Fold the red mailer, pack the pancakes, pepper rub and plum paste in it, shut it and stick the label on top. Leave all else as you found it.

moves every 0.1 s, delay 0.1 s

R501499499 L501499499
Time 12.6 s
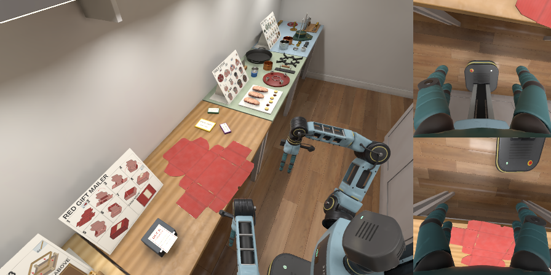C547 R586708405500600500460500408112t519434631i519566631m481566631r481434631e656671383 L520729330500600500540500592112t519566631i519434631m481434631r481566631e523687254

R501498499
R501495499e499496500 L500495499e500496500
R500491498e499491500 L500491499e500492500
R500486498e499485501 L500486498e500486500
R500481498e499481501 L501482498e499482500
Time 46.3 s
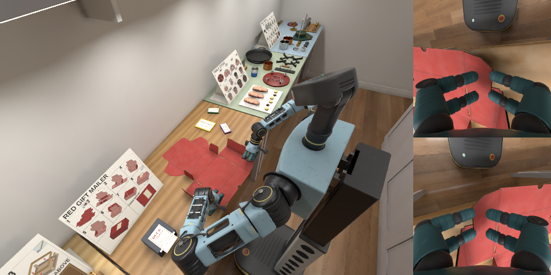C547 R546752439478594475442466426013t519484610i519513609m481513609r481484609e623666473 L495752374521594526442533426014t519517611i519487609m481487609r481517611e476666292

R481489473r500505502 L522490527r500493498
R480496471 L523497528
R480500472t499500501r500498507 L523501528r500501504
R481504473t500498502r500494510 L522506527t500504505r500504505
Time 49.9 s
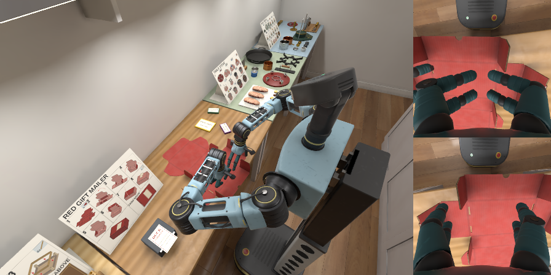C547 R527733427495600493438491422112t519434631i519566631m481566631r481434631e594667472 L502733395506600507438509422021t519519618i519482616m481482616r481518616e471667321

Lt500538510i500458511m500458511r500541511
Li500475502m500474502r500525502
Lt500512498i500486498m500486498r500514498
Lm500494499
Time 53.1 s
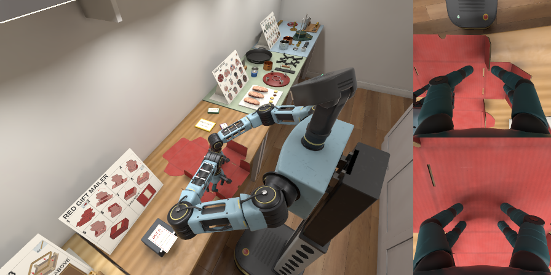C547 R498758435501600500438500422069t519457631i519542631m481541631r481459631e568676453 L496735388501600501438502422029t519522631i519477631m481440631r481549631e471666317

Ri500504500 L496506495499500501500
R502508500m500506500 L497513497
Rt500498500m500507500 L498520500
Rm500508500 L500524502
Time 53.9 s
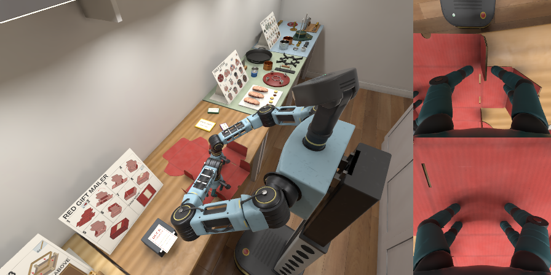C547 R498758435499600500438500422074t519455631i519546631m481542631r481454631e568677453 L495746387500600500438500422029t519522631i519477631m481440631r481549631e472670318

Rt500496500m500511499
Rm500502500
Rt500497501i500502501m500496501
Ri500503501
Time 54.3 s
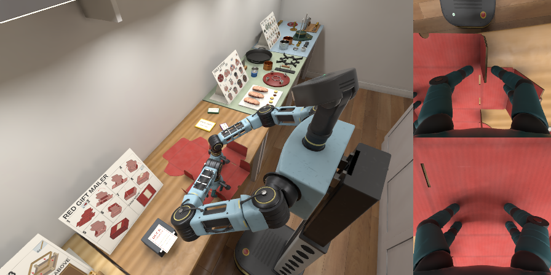C547 R498759435500600500438500422074t519454631i519545631m481551631r481453631e567677453 L495746387500600500438501422029t519522631i519477631m481440631r481549631e472670317

Rr500501501
Rm500497500 L500500501
Rm500497500 L500500502
Ri500504501m500497500
Rt500497500i500505501m500499500
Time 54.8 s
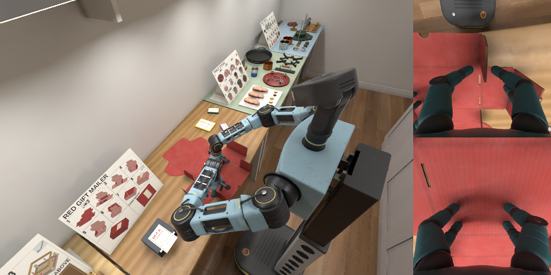C547 R498758435500600500438500422074t519454631i519544631m481546631r481454631e567677452 L495746388500600500438501422029t519522631i519477631m481440631r481549631e472670318

hold
Ri500505500
Rr500499500 Lt500492500i500507500
Ri500506500 Lt500485500i500515495
Rt500497499r500499499 Lt500485500i500515495
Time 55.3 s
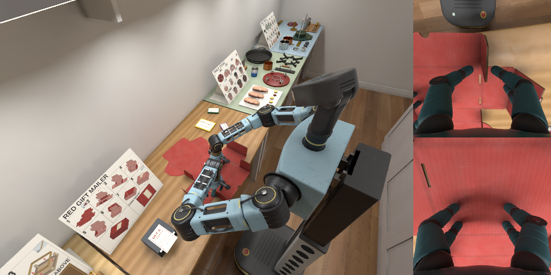C547 R498758435500600500438500422074t519454631i519545631m481546631r481454631e567677453 L495746388500600500438501422023t519519631i519480631m481440631r481549631e472670318

Ri500506500 Li500515494
Li500514494
Ri500506500 Lt500498499i500513494
Lt500496498i500514492
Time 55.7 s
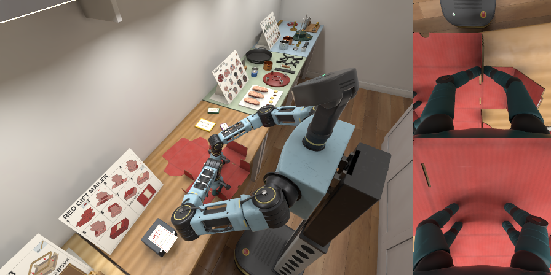C547 R498758435500600500438499422076t519453631i519545631m481546631r481455630e568677453 L495746388500600500438501422000t519509632i519494627m481440631r481549631e472670318

Ri500506500 Lt500494497i500514492
Rr500498501 Lt500491496
Rt500499501 Lt500489494i500513492
Ri500507500r500497501 Lt500486493
hold
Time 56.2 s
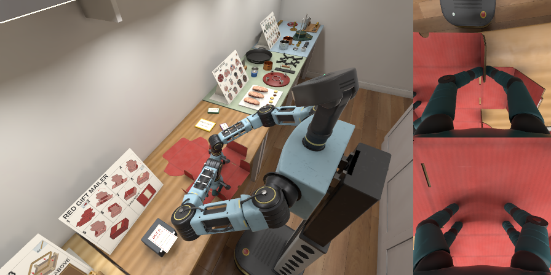C547 R498758435500600500438500422077t519452631i519545631m481546631r481455631e568677453 L495746388500600500438500422000t519509631i519496626m481440631r481549631e472670318

hold
Rt500501500
L500499501
Rr500496500 L495498507
L489497513499500500500
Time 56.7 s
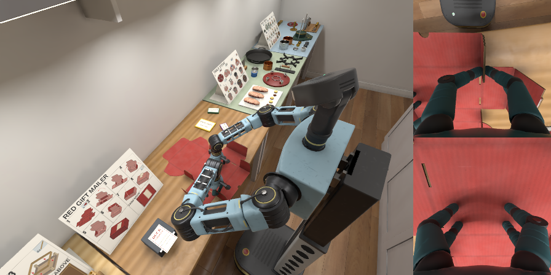C547 R498758435500600500438500422077t519453631i519546631m481546631r481455631e567677453 L495746388500600500438500422000t519508631i519495626m481440631r481549631e472670318

Rt500501500 L483498517499500499500
Rt500502500r500495500 L480501518498500498500
L479505518498500497500
L480508517498500497500
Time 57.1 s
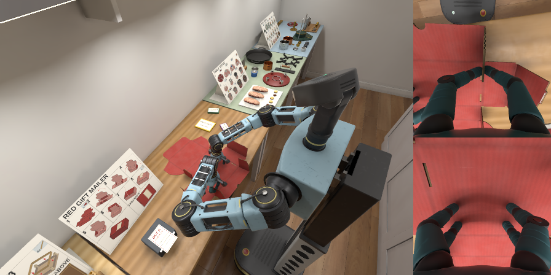C547 R498758435500600501438500422081t519453631i519550631m481546631r481453631e567677453 L489746393502600498438500422000t519508630i519495626m481440631r481549631e473670323

Rt500504500i500497500m500495500r500504500 L481512516498500497500t499497500
Rt500507500i500490500m500490500r500510500 L481516515498499497500t498497501e504503519
Rt500509500i500487501m500487500r500513500 L483520513498499497500t498495501
Rt500508500i500488501m500489500r500512500 L486522511498500497500t498491499
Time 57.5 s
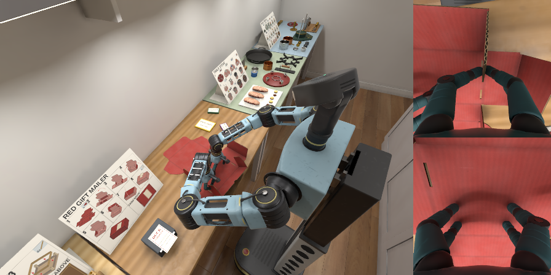C547 R498759435500600501438500422079t519454631i519549631m481545631r481454631e567677453 L483750398507600495438500422000t518511633i519497624m481440631r481549631e474671330

Rt500504501i500491501m500494501r500507501 L490522508498500497500t499485495
Rt500501501m500499501r500503501 L493521505t499481491
Rt500499501i500494501m500501501r500501501 L496521503
R502506500i500496500m500502500r500499500 L499519501
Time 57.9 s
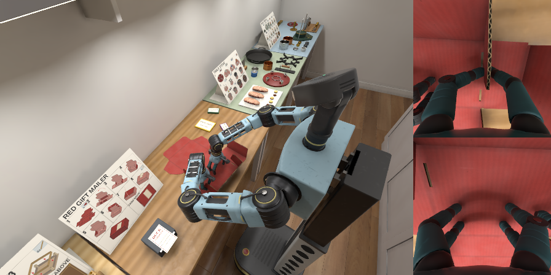C547 R498758435499600501438500422073t519458631i519546631m481540631r481458631e567677453 L480755401510599492438500422000t518511633i519497624m481440631r481549631e476673334

R502498502t500498500i500497500m500503500 L501514500t501495496
R502488504i500498500r500499500 Lt502494494
R501478506m500503500r500498500e503487511 Lt503493493
R499471507t500498500i500502500m500504500r500497500 Lt502487491r500497501
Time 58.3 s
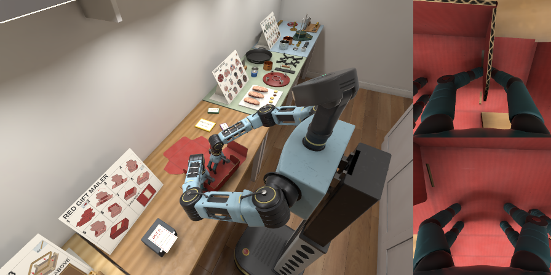C547 R498756436500600500438500422072t519456631i519544631m481542631r481457631e568675455 L479758401509599492438499421000t519511631i519498624m481440631r481550631e477675335

R499470507t500498500r500497500 Lt501482491r500496501
R499472506 Lt500480493m500500501r500495502
R500481504
hold
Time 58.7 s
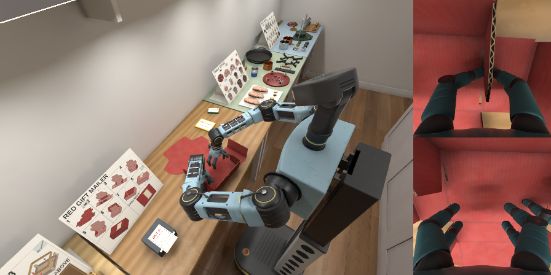C547 R498746438499600501438500422075t519454631i519545631m481545631r481455631e569670458 L479758401509599492438499421000t520510630i519497624m481439631r481549631e477674335

hold
hold
R499500500
hold
R500492507t500512500i500488500m500488500r500511500
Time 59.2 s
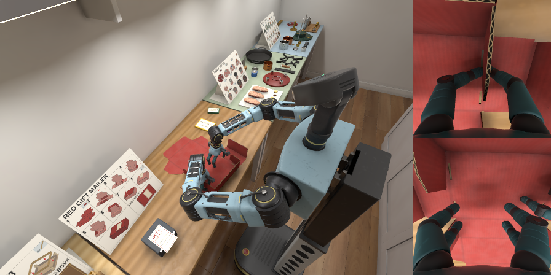C547 R498745438500600500438500422075t519454631i519545631m481546631r481455631e569670458 L479758401509599492438499421000t520509631i519496624m481439632r481549631e477674335

R500479520
R502473536t500512500i500488500m500488500r500511500
R504478548t500512500i500488500m500488500r500512500 L501509499
R507489551t500512500i500488500m500488500r500512500
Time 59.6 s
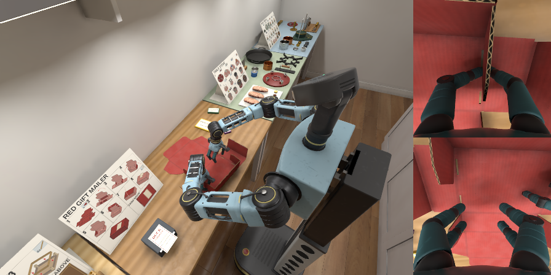C547 R498739444499600501438500422054t519465631i519536631m481536631r481464631e571667461 L479758401509599492438499421000t520509631i519496624m481439631r481549632e477674335

R507498548t500511500i500488500m500488500r500512500
R505507534t500506500i500494500m500495500r500506500
R502516518t500503500i500495500m500495500r500506500 L501509498500500498500
R500522506t500505499i500493498m500493498r500508498
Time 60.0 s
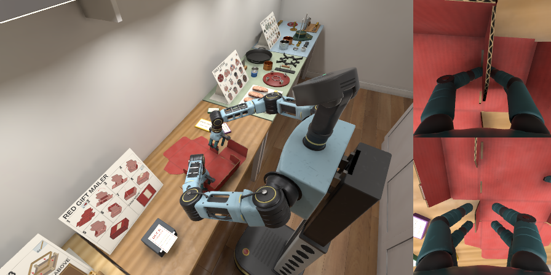C547 R500737460500600500438500422030t519478631i519524631m481524631r481476632e575666465 L479758401509599492438499421000t520509631i519496624m481439632r481549632e477674335

R498524500t500501500i500499500m500499500r500502500
R498520498i500499500m500499500r500501500
R499512498
Ri500501500
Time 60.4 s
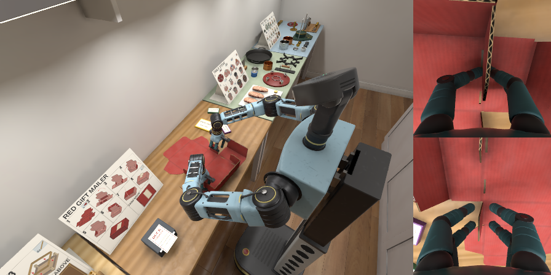C547 R500745462500600500438500422025t519480631i519520631m481521631r481480631e574669462 L479758401509599492438499421000t520509631i519496624m481439632r481549632e477674335

hold
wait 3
R499501500
R498501500
hold
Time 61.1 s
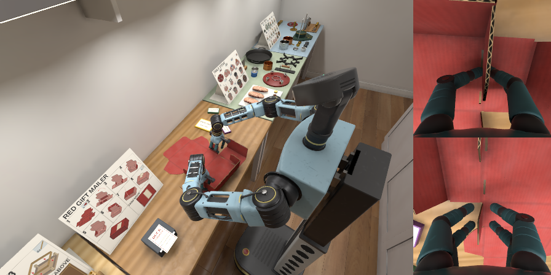C547 R500746461500600500438500422026t519479631i519521631m481521631r481479631e574670462 L479758401509599492438499421000t520509631i519496624m481439632r481549632e477674335

hold
hold
Rm500492500r500508500
Rm500485495r500515495
Rm500485495r500515495
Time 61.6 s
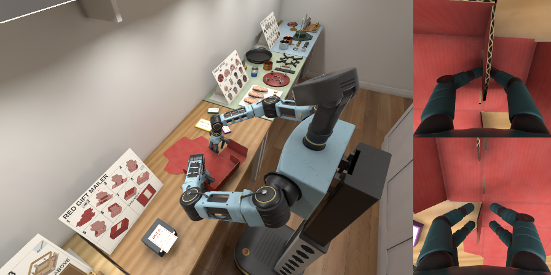C547 R500746461500600500438500422026t519479631i519521631m481518631r481482631e573670462 L479758401509599492438499421000t520509631i519496624m481439632r481549632e477674335

Rm500485494r500515494
Rm500487495r500513494
Rm500487494r500514493
Rm500486492r500514492
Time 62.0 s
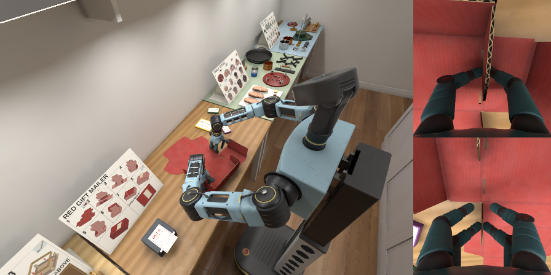C547 R500746461500600500438500422026t519479631i519521631m481507627r481493628e573670462 L479758401509599492438499421000t520509631i519496624m481439632r481549632e477674335

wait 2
R503501497500502500500m500487493
R508501493500503500500e506498505
R513501489500503500500e511498508
R517501486e514498510
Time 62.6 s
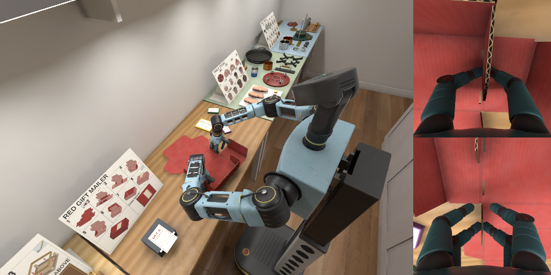C547 R501746460499600501436500423026t519479631i519521631m481507627r481493627e574669462 L479758401509599492438499421000t520509631i519496624m481439631r481549632e477674335

R520503484
R521505483
R521508482 Lm500502500r500499500
R520512483 Lm500502499r500499499
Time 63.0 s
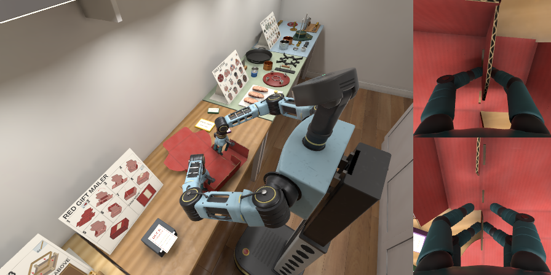C547 R508746455498600501435500424026t519479631i519521631m481507627r481493627e581669467 L479758401509599492438499422000t520509631i519495625m481438631r481549631e477674335

R519516484 Lm500501499r500498499
R517519486 Lm500503499
R515521488 Lm500504501r500497501
R512523490 L501507499501500499500m500506502r500496502
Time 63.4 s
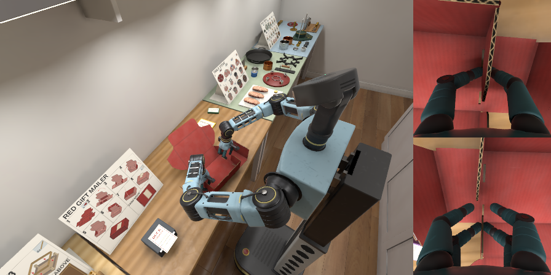C547 R514750450498600501435500424026t519479631i519521631m481507627r481493626e584671467 L479758401509599492438499422000t520509631i519495625m481438629r481550630e477675335

R509522494 L501505499503501501500
R505520496 L502503498505502505500
R502515499 L502502498507502507500
L502500498508502507500m500499501r500499501
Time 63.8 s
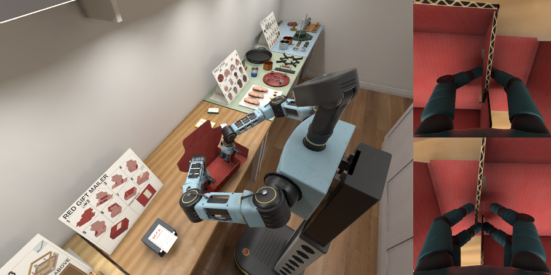C547 R516756448499600501435500424026t519479631i519521631m481507627r481493626e585674466 L479758401503600496436499423000t520509631i519495625m481442631r481548631e476674333

L502500498506502505500
L502500499m500496500r500502500
Lm500499500
hold
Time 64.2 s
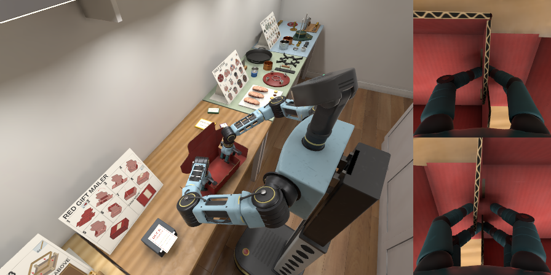C547 R516757448499600501435500424026t519479631i519521631m481507627r481493626e585674466 L479758401499600501435500424000t520508631i519495625m481439631r481548632e475674330

hold
Rt500509500i500493500
Rt500514499i500485495
Ri500485495
Ri500485494
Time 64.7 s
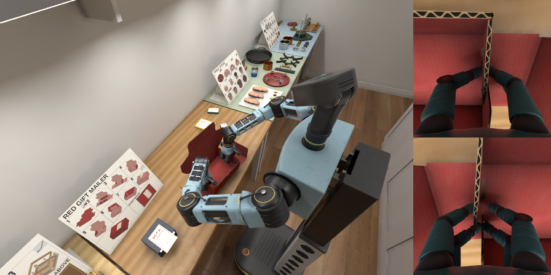C547 R516757448499600501435500424009t519489631i519513629m481507627r481493626e585674466 L479758402499600501435500424000t520508631i519495625m481440632r481548632e475674330

Ri500487494
Rt500503499i500486492
Rt500505499i500486492
Rt500508498i500486492
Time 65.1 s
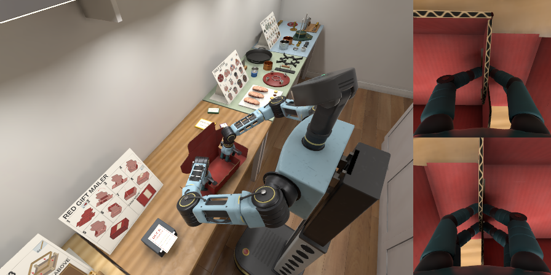C547 R516757448499600501435500424000t519491631i519506627m481507627r481493626e585674466 L479758402499600501435500424000t520508631i519495625m481440632r481548632e475674330

hold
Rt500503498
Rt500504497
Rt500506496
Rt500510495
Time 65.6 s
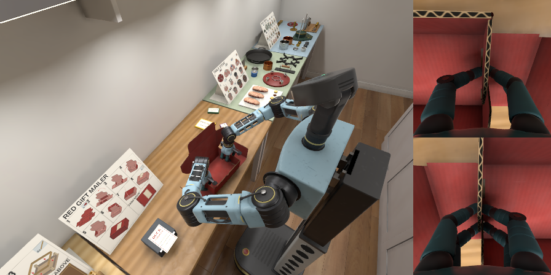C547 R516757448499600501435500424000t519490631i519504626m481507627r481493626e585674466 L479758402499600501435500424000t520508631i519495625m481440632r481548632e475674330

Rt500513495i500488493 Lt498501500i500489506m500505499r500496499
Rt500516494 Li500488506m500511499r500489499
Rt500518494
Lm500512500r500488500
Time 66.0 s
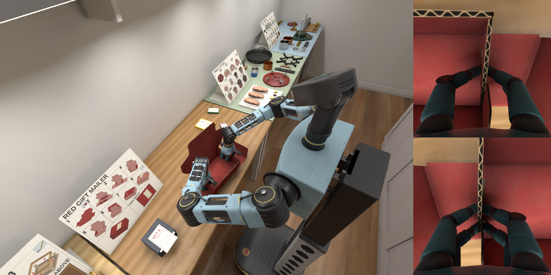C547 R516757448499600501435500424000t519492631i519506626m481507627r481493626e585674466 L479758401499600501435500424005t519509631i519487629m481446631r481543631e475674330

Lm500512500r500488500
Lm500513500r500488500
R501503499 Lm500512500r500488500
R501504497 Lm500512500r500494500
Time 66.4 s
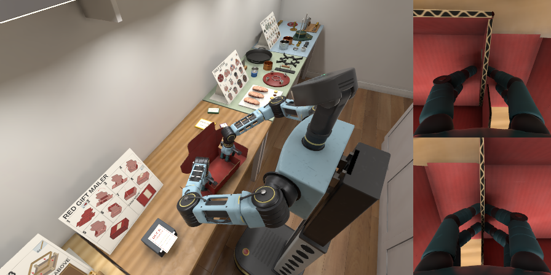C547 R516757448500600501435500424000t519494631i519508627m481507627r481493626e585674466 L479758401499600501435500424009t518509631i519484631m481459631r481530631e475674330

R501506496 L500498499m500512500r500495500
R501508496 L500490499m500512500r500496500
R501510496 L500479499t500507500i500496500m500501500r500499500
R502510497 L501466499t500513500i500494500m500507500r500498500
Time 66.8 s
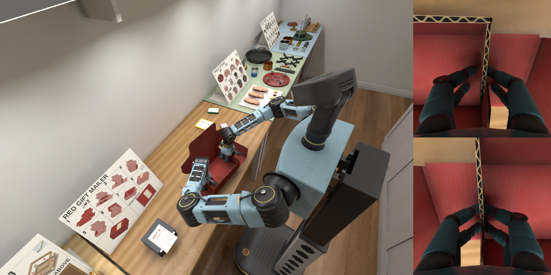C547 R515757447499600501435500424000t518495631i519508627m481507627r481493626e584674466 L479756401499600501435500424010t518509631i519483631m481472631r481524631e475673329

R502511498t501498499 L501457500e491481495
Rt501497498 L501453500e491478495
R503510499499500499500t502496498 L499452500
Rt502500497 L492461493501500498500
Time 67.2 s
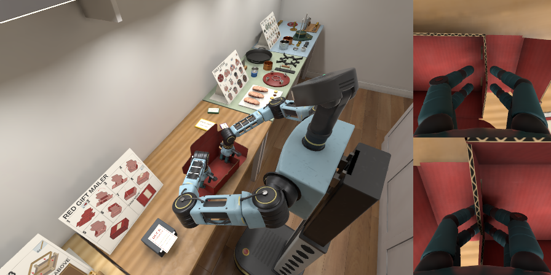C547 R515758447499600501435500424000t518490631i519504626m481506626r481493626e584675465 L480742401499600502435500424027t518522631i519478631m481477631r481522631e471666326

Rt502506497 L484472485502500497500
Rt501513497 L475486474504500495500
L469496468506500493500
L465502464507500492500
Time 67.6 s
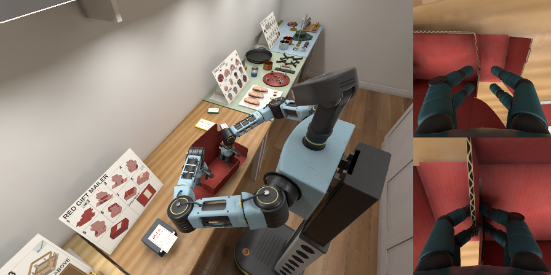C547 R515758447499600501435500424000t520488630i519502625m481507626r481493626e584675465 L474733395503600505435506424028t518522631i519478631m481478631r481522631e470662315

L465504464507500493500
L470508470506500494500
L478513478504501496500
L489521489
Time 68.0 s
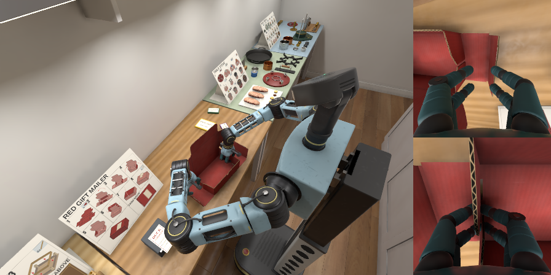C547 R515758447500600501435501424000t520489631i519503625m481507626r481493626e584675465 L462734384511598514436518425028t518522631i519478631m481478631r481522631e471662303

L498527498501500499500
L503532504
L504531505
L503521504e500506509
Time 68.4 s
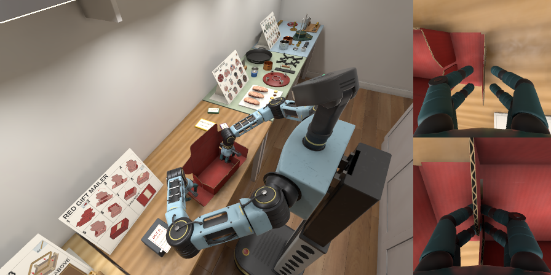C547 R515758447500600501435501424000t520489631i519503625m481507626r481493626e584675465 L461744383513598515436520426028t518522631i519478631m481478631r481522631e472666305

hold
L501502501
hold
hold
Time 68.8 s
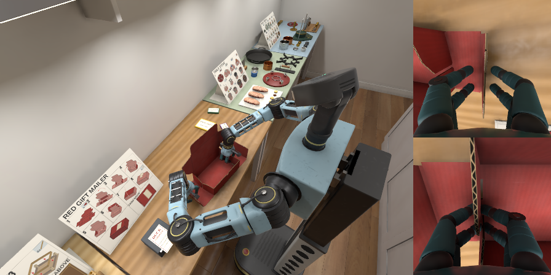C547 R515758447500600501435501424000t520489631i519503625m481507626r481493626e584675465 L462748383513598515436520426028t518522631i519478631m481478631r481522631e472666306

Lt500496500i500504500m500505500r500495500
hold
Lt500496500i500504500m500505500
L500500500t500496500i500504500m500505500r500495500
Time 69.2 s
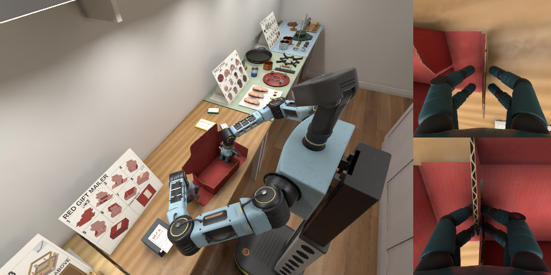C547 R515758447500600501435500424000t520489631i519503625m481507626r481493626e584675465 L462748383513598515436520426021t518518631i519481631m481482631r481518631e472666306

Lt500496500i500504500m500505500r500496500
Lt500496500i500504500m500505500r500496500
Lt500496500i500504500m500505500r500495500
Lt500496500i500504500m500505500
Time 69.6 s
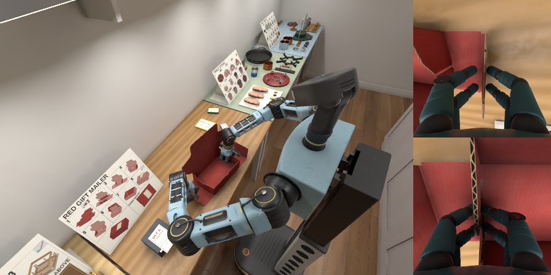C547 R515758447500600501435500424000t520489631i519503625m481507626r481493626e584675465 L462748383513598515436520426013t518514631i519485631m481487631r481514631e472666306

Lt500496500i500504500m500505500r500496500
Lt500496500i500504500m500505500r500495500
Lt500496500i500504500m500505500
Lt500496500i500504500m500505500r500495500
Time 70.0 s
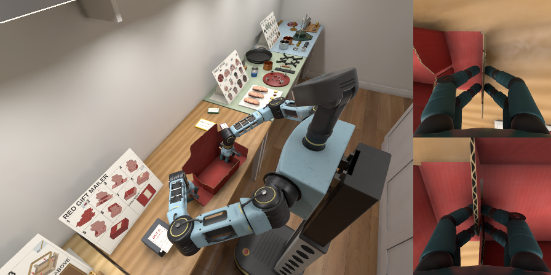C547 R515758447500600501435501424000t520489631i519503625m481507626r481493626e584675465 L461748383513598515436520426004t518510631i519489631m481492631r481509631e472666306

Lt500501500i500502500m500501500r500501500
Lt500491496i500513494m500516492r500485493
Lt500481489i500526483m500530480r500472481
Lt500474483i500534473m500538469r500462471
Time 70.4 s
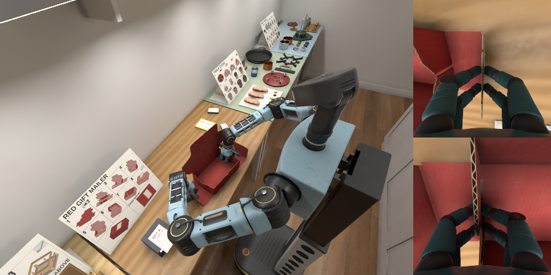C547 R515758447500600501435500424000t520489631i519503625m481507626r481493626e584675465 L462748383513598515436520426000t518508631i519493630m481493631r481508631e472666306

Li500533475m500537470r500464472
Lt500477485i500532476r500465473
hold
L500500500
L499500500
hold
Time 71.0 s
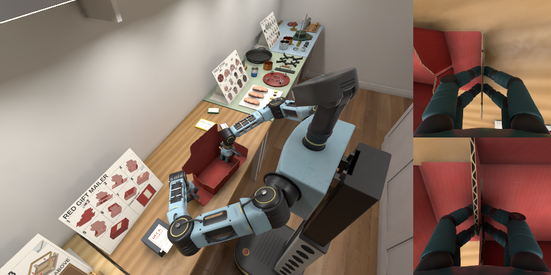C547 R515758447500600501435500424000t520490631i519503625m481507626r481493626e584675465 L461748383513598515436520426000t518507629i519494629m481494631r481506630e472666306

hold
L500499500
L501498501498500501500
L505494506494500504500
L510489512488500509500
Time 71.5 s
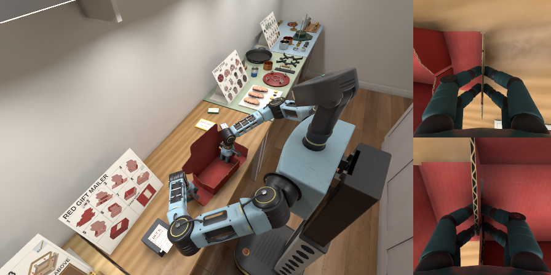C547 R515758447500600501435500424000t520490631i519503625m481507626r481493626e584675465 L462747383511598513436517425000t518507629i519494629m481494631r481506630e472666307

L515485517484500513500
L517483520483500514500
L519482523483500515500
L520483525483500514500
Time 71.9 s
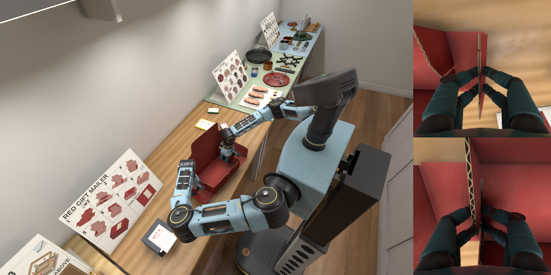C547 R515758447499600501435500424000t520490631i519503625m481507626r481493626e584675465 L466742388495600494435493425000t518506629i519494630m481494631r481506630e470665319

L521485526483500514500
L522487527483500514500
L524489529484500514500t501479487i500534473m500538469r500467475
L525491530485500513500
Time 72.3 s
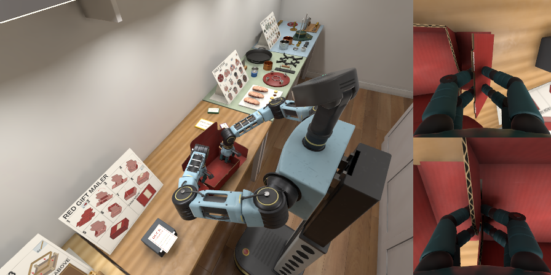C547 R515758447499600501435500424000t520490631i519504625m481507626r481493626e584675465 L473738396478594475438467429000t518505628i519493630m481493631r481505629e474665338

L525493529487500511500
L523495526491500508500
L510498512497500503500e510498519
L496502495502500498500
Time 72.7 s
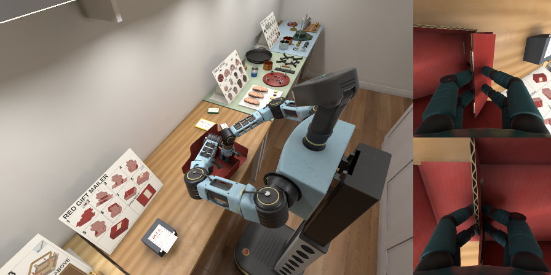C547 R515758447500600501435500424000t520490631i519504625m481507626r481493626e584675465 L479735404468587463443451434000t519506628i519493630m481493631r481505629e481665353

L484505481507500494500t500480488i500535472m500538467r500467476
L479507476510500491500
L478508475512500489500
L480509476513500488500
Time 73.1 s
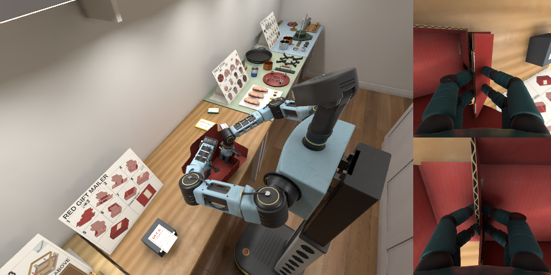C547 R515758447500600501435500424000t520491631i519504626m481507626r481493626e584675465 L473737397475592471439462430000t519505628i519493630m481493631r481505629e475664341

L486506484
L493503491505500495500
hold
hold
